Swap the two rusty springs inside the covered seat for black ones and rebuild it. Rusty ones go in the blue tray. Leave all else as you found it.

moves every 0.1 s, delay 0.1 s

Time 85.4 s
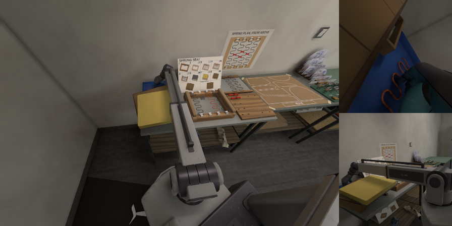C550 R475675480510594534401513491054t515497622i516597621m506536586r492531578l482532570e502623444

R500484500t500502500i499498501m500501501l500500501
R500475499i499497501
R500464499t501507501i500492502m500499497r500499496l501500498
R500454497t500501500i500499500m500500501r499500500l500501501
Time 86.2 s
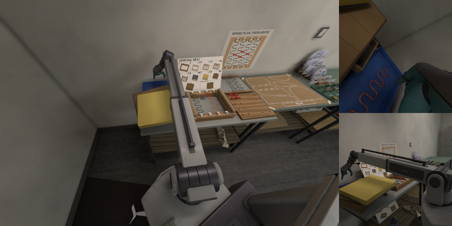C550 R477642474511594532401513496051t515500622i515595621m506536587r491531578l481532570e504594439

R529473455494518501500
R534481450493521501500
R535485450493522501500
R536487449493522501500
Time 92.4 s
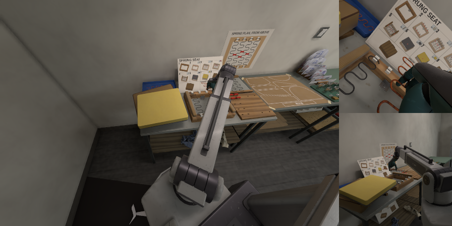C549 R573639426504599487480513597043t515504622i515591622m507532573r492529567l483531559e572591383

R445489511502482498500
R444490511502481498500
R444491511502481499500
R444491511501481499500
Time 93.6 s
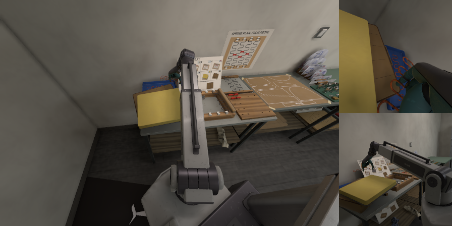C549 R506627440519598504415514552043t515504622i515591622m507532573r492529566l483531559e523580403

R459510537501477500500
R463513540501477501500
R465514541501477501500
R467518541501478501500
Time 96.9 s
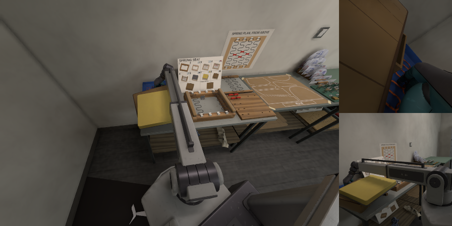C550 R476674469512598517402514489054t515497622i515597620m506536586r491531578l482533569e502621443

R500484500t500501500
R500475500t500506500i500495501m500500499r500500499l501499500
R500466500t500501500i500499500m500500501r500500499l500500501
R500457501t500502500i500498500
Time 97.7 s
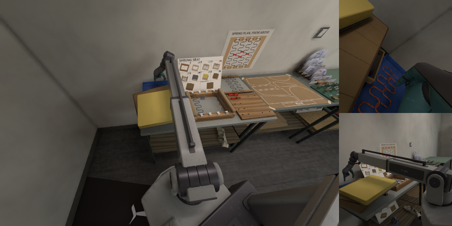C549 R476644471513598514401512503040t515506623i515589622m506534583r492531575l483531567e502595443

R526493491497533502500t500495499i500505499r500501503l500501502
R527498491497534502500t500493500i500506499
R527498490497534502500t500495500i500505499l500500502
R528497490497534502500t500497500
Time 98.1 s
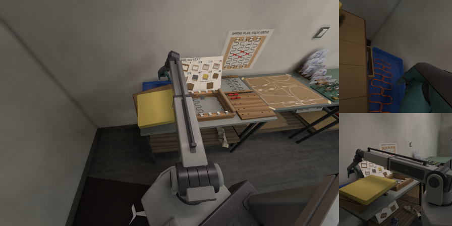C550 R491645464514599503413510549049t515501622i515594621m506536586r492531578l482532569e513596428

R528497490497534502500
R527497491497534502500
R527497491497534502500
R527497491497533502500
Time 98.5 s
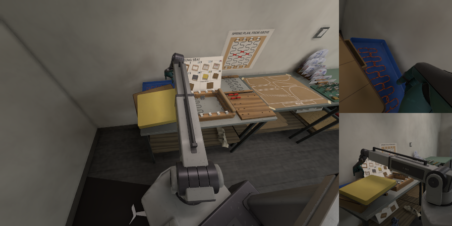C549 R498641465510599494442511581051t515500622i515595621m506536586r492532578l482532570e515593425

R524498491497530501500
R520498493497525501500
R514499495498518500500
R509499497499512500500
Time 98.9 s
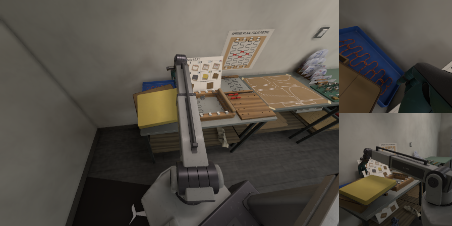C549 R508640461502599487481513597051t515500622i515595621m506536586r492532578l482532570e518591417

R505500498499507500500
hold
hold
hold
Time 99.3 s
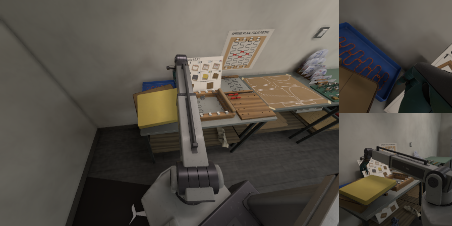C549 R510640461501599486487514598051t515500622i515595621m506536586r492532578l482532570e518591417

R500499501
R500495500e499495500
R500489500e500489500
R499483500e500483500
R499478501e499478500
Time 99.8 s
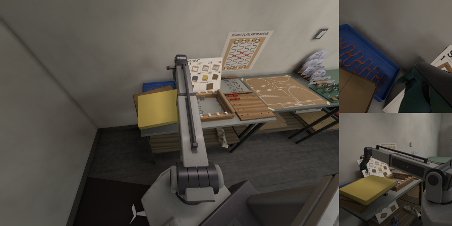C550 R511642457502599486485514598051t515500622i515595621m506536586r492532578l482532570e521594413

R500476501e499476500
R500475500e500476500
R500477500e499477500
R499478500e499478500
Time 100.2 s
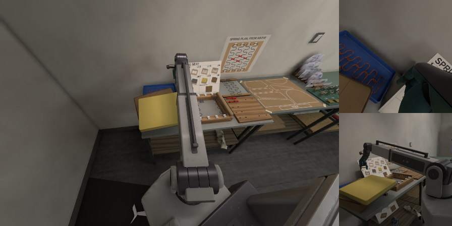C550 R511635460502599486486514598051t515500622i515595621m506536586r492532578l482532570e520586416

R499478501e499477500
R500476501e499476500
R500481501e499481500
R500487500e500486499
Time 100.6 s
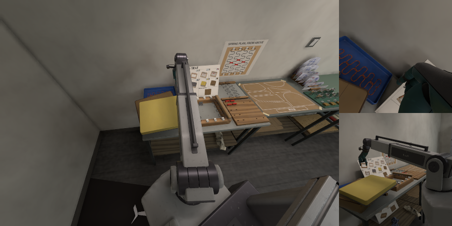C550 R508639462502599486486514598051t515500622i515595621m506536586r492532578l482532570e517592418

R500485500e500484499
R500482500e499481499
R499479500e499479500
R499478501e499478500
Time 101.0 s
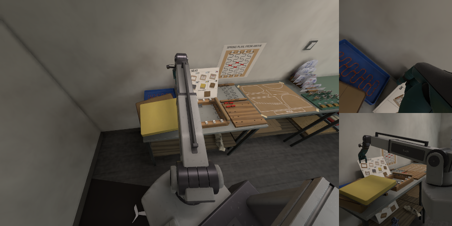C550 R510639459502599486486514598051t515500622i515595621m506536586r492532578l482532570e519591415

R500484501e499483500
R500483501e500482500
R500480500e500479499
R499480500e499479499
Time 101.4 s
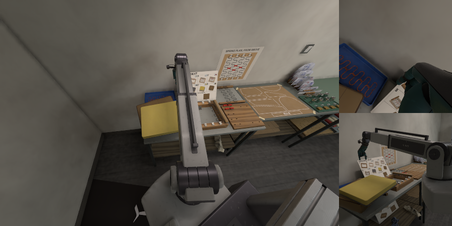C550 R512636459502599486487514598051t515500622i515595621m506536586r492532578l482532570e521589415

R499485500e499484499
R500491501e500490500
R500497501
hold
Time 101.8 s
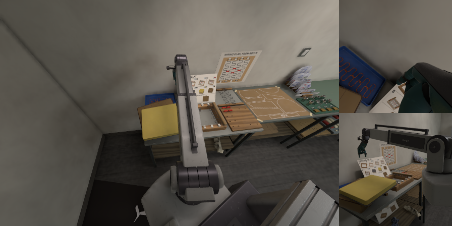C549 R506637461502599486487514598051t515500622i515595621m506536586r492532578l482532570e514588417

hold
hold
hold
B499498500
B498494500
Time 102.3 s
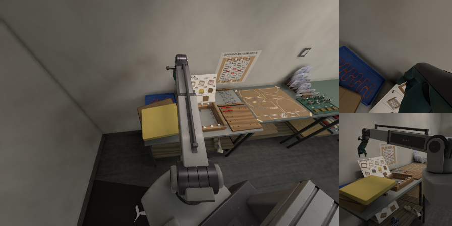C549 R506637461502599486487514598051t515500622i515595621m506536586r492532578l482532570e514588417

B495489500
B492483500
B490478500
B488473500
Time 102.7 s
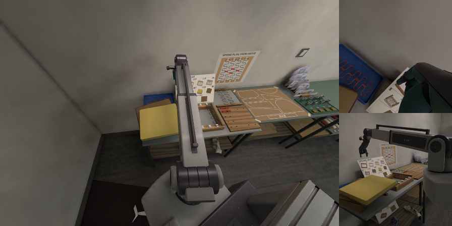C551 R510640459502599486486514598051t515500622i515595621m506536586r492532578l482532570e520591415

B486469500
B483464500
B481460500
B480456500
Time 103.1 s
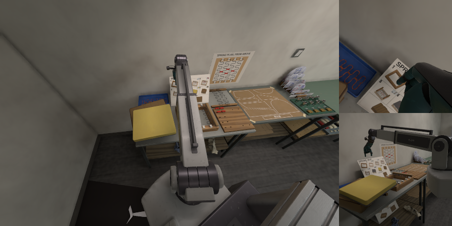C550 R517640461502599486486514598051t515500622i515595621m506536586r492532578l482532570e527591417

B478453499
B477450499
B476447500
B475444500
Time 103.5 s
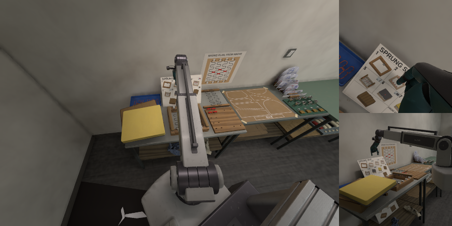C549 R516639459502599486487514598051t515500622i515595621m506536586r492532578l482532570e522591414

B474443500
B473442500
B473441500
B473441500
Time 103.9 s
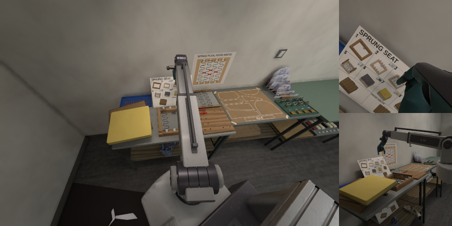C550 R517639460502599486486514598051t515500622i515595621m506536586r492532578l482532570e526590416

B473442500
B473442499
B474444499
B475445500
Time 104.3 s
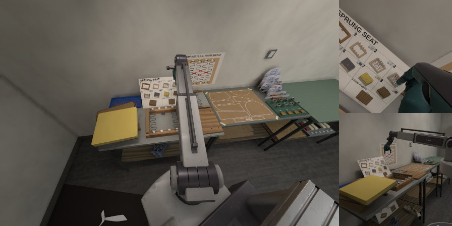C549 R517639461502599486486514598051t515500622i515595621m506536586r492532578l482532570e526591417

B476448500
B477451500
B479454500
B480457500
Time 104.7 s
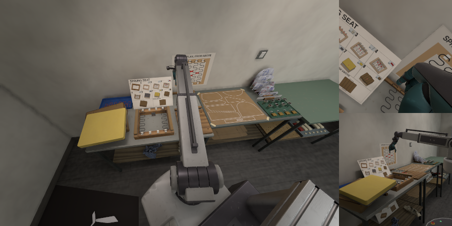C550 R518640459501599486486514598051t515500622i515595621m506536586r492532578l482532570e527592415

B482461500
B484465500
B486470500
B488475500
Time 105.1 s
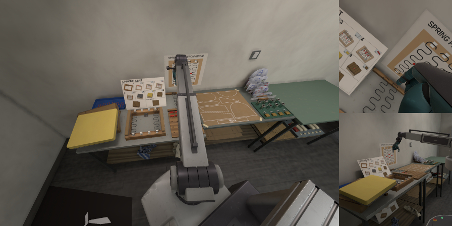C550 R512640458501599486487514598051t515500622i515595621m506536586r492532578l482532570e519592414

B491480500
B493485500
B496491500
B498496500
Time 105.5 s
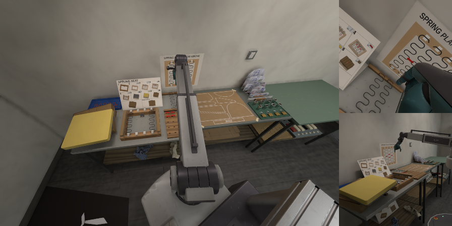C550 R510642457502599486485514598051t515500622i515595621m506536586r492532578l482532570e519593413

hold
hold
hold
hold
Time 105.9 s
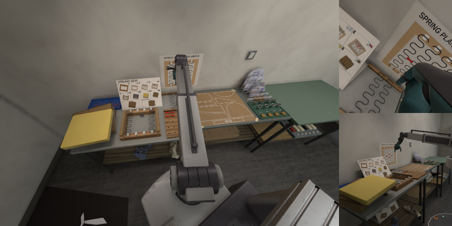C550 R510642457502599486485514598051t515500622i515595621m506536586r492532578l482532570e519593414

R501505503
R502511505
R504522510
R507532514
R509543519
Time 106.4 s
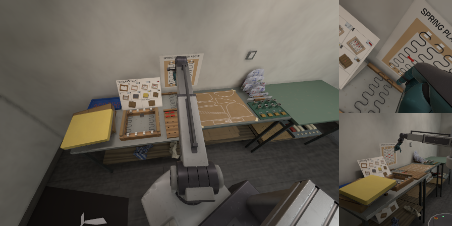C550 R511648460502599486485514598051t515500622i515595621m506536586r492532578l482532570e521600417

R511549521
R511553523
R511554523
R512554523
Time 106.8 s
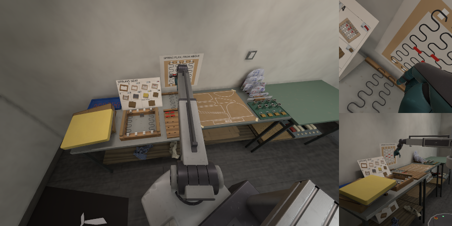C550 R515669469502599485485515598051t515500622i515595621m506536586r492532578l482532570e525618426

R512553523
R511553522
R510550520
R507544515
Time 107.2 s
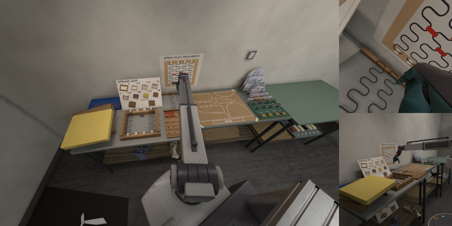C550 R520688477502599485485515598051t515500622i515595621m506536586r492532578l482532570e528633433

R504536509
R501526503
R500516501
R500508500
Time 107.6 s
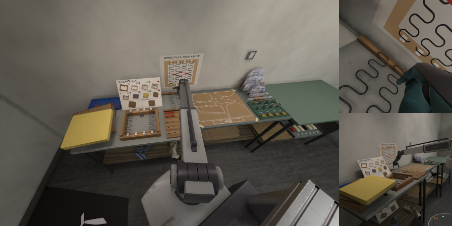C550 R522704482502599486485514598051t515500622i515595621m506536586r492532578l482532570e530647438

hold
hold
hold
R499504500
R499509499
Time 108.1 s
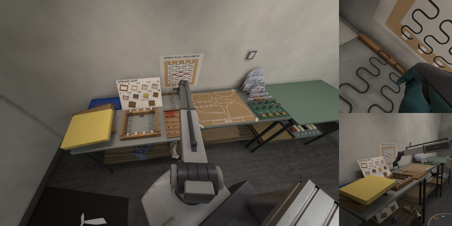C550 R522706482502599486485514598051t515500622i515595621m506536586r492532578l482532570e530649437

R499512498501500499500
R499514499
R499515500
R499514500
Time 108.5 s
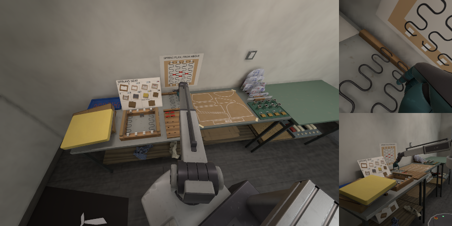C550 R522711481503599487485513598051t515500622i515595621m506536586r492532578l482532570e529653437

R499511500
R499508500t500502500i500498501
R500505500t500505500i500495501
R500503500
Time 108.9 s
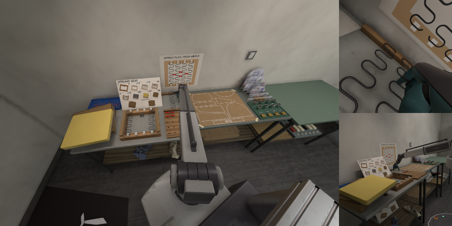C550 R521716481503599487485513598050t515500622i515594621m506536586r492532578l482532570e529657437

Rt500502500i500496501
Rt500503500r500499499
Rt500508500i500494501m500498496r500499496l501500497
Rl502499496
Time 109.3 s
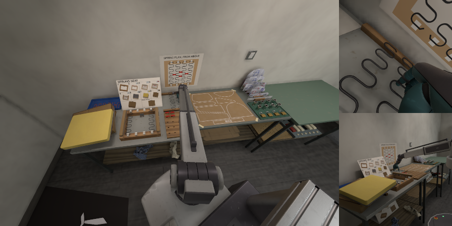C550 R521716481503599487485513598047t515502622i515592622m506536586r492531578l482532570e529658437

Rt500509500i500492501m500498496r500499496
Rm501498496r500499496l501499496
Rm501499496r500499496l501499496
R500495500m500499496r500499496
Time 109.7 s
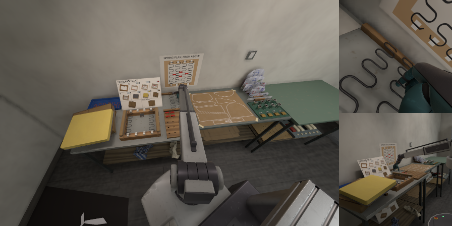C550 R521716481503599487485513598044t515503622i515590622m507533580r492530573l483531564e529658437

R500488500m500499496r500499496l501500497
R499478500m500499496r500499496
R498471497500499500500
R495471486499495500500m500500497r500500496l500501498
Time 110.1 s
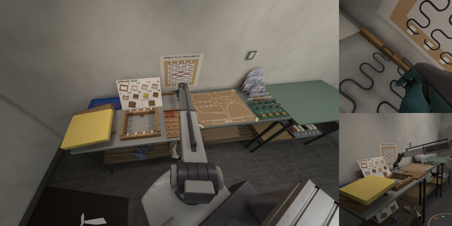C550 R521708481503599487485513598043t515503622i515590622m507532575r492529569l484530560e529651436

R492476474499491500500
R488482461500487500500
R485486452500484501500m500500499r500500497
R484487447499482501500
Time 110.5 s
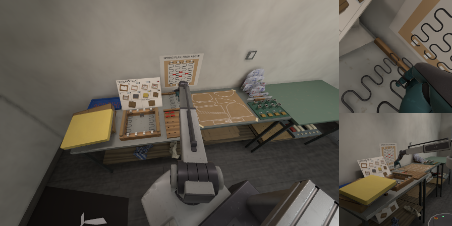C550 R517700466505599488468513594044t515503622i515590622m507532574r492529567l483531558e528643422

R484487447499482500500
R484487448499482500500
R483488448499482501500
R482488448498480501500
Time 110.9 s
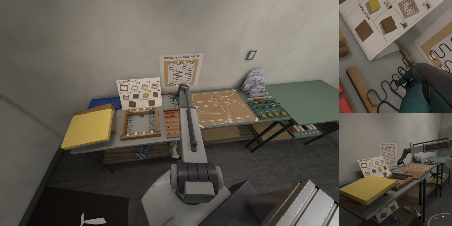C550 R512695446508599489448513584044t515503622i515590622m507532573r492529566l483531558e527639408

R479489449498478500500
R474492456499474500500
R469495464499470501500
R467497474499467501500
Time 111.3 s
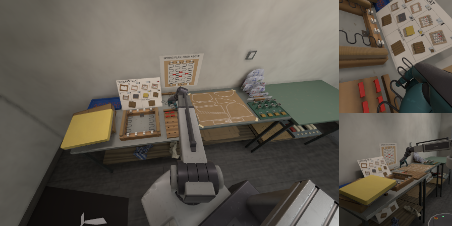C550 R505691429511599492423514563044t515503622i515590622m507532573r492529566l483531558e525635395

R466499481499467500500
R466500484499467500500
R466500484499467501500
R466500484499466501500
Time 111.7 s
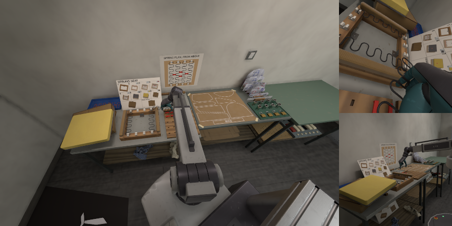C550 R490690420514599499402514515044t515503622i515590622m507532573r492529566l483531558e514634395

R466500484499467501500
R465500484499467500500
R465500483499466500500
R465501485499467500500
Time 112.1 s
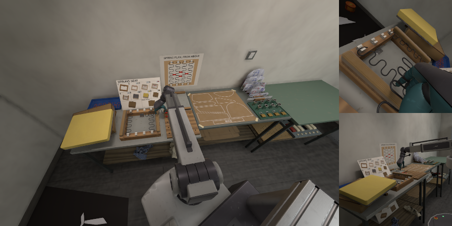C550 R476690412514599505406515468044t515503622i515590622m507532573r492529566l483531558e500634398

R464501486499467501500
R461503489499467501500
R458504492499467500500
R457504494499467500500
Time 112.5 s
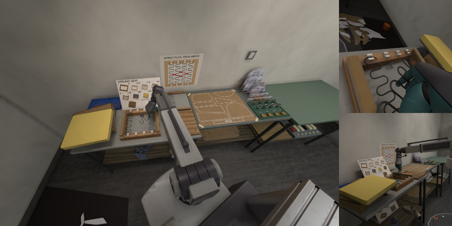C550 R460691407510599510432514428044t515503622i515590622m507532573r492529566l483531558e481635402

R457503495499467500500
R457504495500467501500
R457504494500467501500
R458504494500468500500
